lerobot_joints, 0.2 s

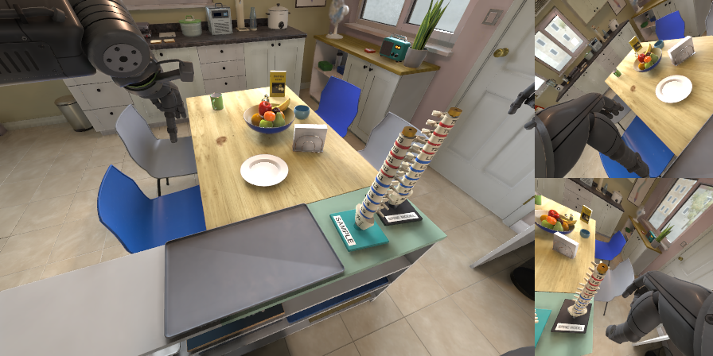R joints 137 85 -107 76 84 -81 15, 465 -599 449, 6 12 -99, 92 -40 0, 33, tips 12 8 104, 13 70 105, 6 37 62, -9 34 55, -18 32 49. L joints 132 35 -115 101 90 -67 65, 556 119 435, 0 0 -100, -100 0 0, 81, tips 13 10 103, 18 -89 104, 3 -90 105, -11 -90 102, -24 -88 86. Torso joints 741. Base. Head -8 44. Camera 135 -13 665, 71 -10 -70, -14 -99 0
{"right_j1.pos": 136.7, "right_j2.pos": 85.2, "right_j3.pos": -107.5, "right_j4.pos": 75.9, "right_j5.pos": 84.3, "right_j6.pos": -81.1, "right_j7.pos": 15.0, "right_grip.pos": 41, "right_thumb_x.pos": 12.5, "right_thumb_y.pos": 7.7, "right_thumb_z.pos": 104.0, "right_index_x.pos": 13.1, "right_index_y.pos": 70.4, "right_index_z.pos": 105.2, "right_middle_x.pos": 5.5, "right_middle_y.pos": 36.8, "right_middle_z.pos": 61.8, "right_ring_x.pos": -8.7, "right_ring_y.pos": 33.9, "right_ring_z.pos": 55.3, "right_little_x.pos": -18.1, "right_little_y.pos": 32.4, "right_little_z.pos": 49.4, "left_j1.pos": 131.9, "left_j2.pos": 34.9, "left_j3.pos": -115.4, "left_j4.pos": 101.0, "left_j5.pos": 89.8, "left_j6.pos": -67.1, "left_j7.pos": 65.2, "left_grip.pos": 100, "left_thumb_x.pos": 12.6, "left_thumb_y.pos": 10.4, "left_thumb_z.pos": 103.3, "left_index_x.pos": 17.7, "left_index_y.pos": -89.1, "left_index_z.pos": 104.2, "left_middle_x.pos": 3.4, "left_middle_y.pos": -89.6, "left_middle_z.pos": 105.2, "left_ring_x.pos": -10.5, "left_ring_y.pos": -90.1, "left_ring_z.pos": 102.1, "left_little_x.pos": -23.7, "left_little_y.pos": -87.9, "left_little_z.pos": 85.7, "t1.pos": 741.0, "forward.pos": 0.0, "left.pos": 0.0, "turn_left.pos": 0.0, "pan.pos": -8.0, "tilt.pos": 44.0}

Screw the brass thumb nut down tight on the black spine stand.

{"right_j1.pos": 156.3, "right_j2.pos": 87.4, "right_j3.pos": -125.8, "right_j4.pos": 75.7, "right_j5.pos": 87.7, "right_j6.pos": -81.9, "right_j7.pos": 10.3, "right_grip.pos": 42, "right_thumb_x.pos": 12.7, "right_thumb_y.pos": 7.8, "right_thumb_z.pos": 104.0, "right_index_x.pos": 13.1, "right_index_y.pos": 70.6, "right_index_z.pos": 105.2, "right_middle_x.pos": 4.7, "right_middle_y.pos": 36.8, "right_middle_z.pos": 62.6, "right_ring_x.pos": -8.8, "right_ring_y.pos": 34.0, "right_ring_z.pos": 54.5, "right_little_x.pos": -17.6, "right_little_y.pos": 32.5, "right_little_z.pos": 49.2, "left_j1.pos": 131.6, "left_j2.pos": 35.1, "left_j3.pos": -115.0, "left_j4.pos": 101.1, "left_j5.pos": 89.4, "left_j6.pos": -67.4, "left_j7.pos": 65.3, "left_grip.pos": 100, "left_thumb_x.pos": 12.6, "left_thumb_y.pos": 10.4, "left_thumb_z.pos": 103.3, "left_index_x.pos": 17.7, "left_index_y.pos": -89.1, "left_index_z.pos": 104.2, "left_middle_x.pos": 3.4, "left_middle_y.pos": -89.6, "left_middle_z.pos": 105.2, "left_ring_x.pos": -10.5, "left_ring_y.pos": -90.1, "left_ring_z.pos": 102.1, "left_little_x.pos": -23.7, "left_little_y.pos": -87.9, "left_little_z.pos": 85.7, "t1.pos": 741.2, "forward.pos": 0.0, "left.pos": -0.1, "turn_left.pos": 0.0, "pan.pos": -8.1, "tilt.pos": 43.9}
